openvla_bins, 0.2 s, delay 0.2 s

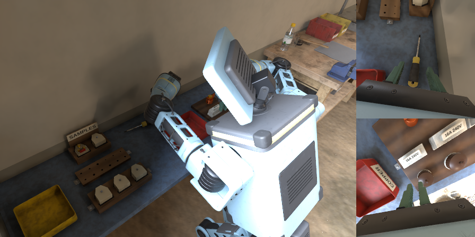R 239 -55 1344, -7 73 68, 91 -22 34, 15. L -144 -31 1325, -55 77 33, -49 -61 62, 58. Base. Camera 973, 7 -73 -68

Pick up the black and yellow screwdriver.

128 128 128 128 128 128 36 128 130 130 128 128 128 134 128 128 128
